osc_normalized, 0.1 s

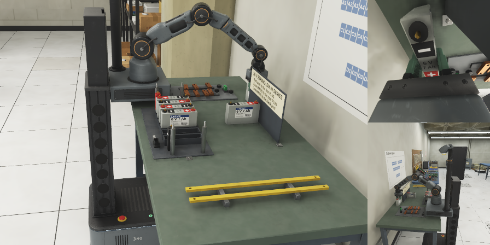R 610 -118 82, 0 0 -100, -100 1 0, 34. Base. Camera -141 -1825 739, 20 88 -42, 98 -21 4

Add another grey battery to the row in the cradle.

[0.000, 0.000, 0.062, 0.000, 0.000, 0.000, 1.00, 0.000, 0.000, 0.000]
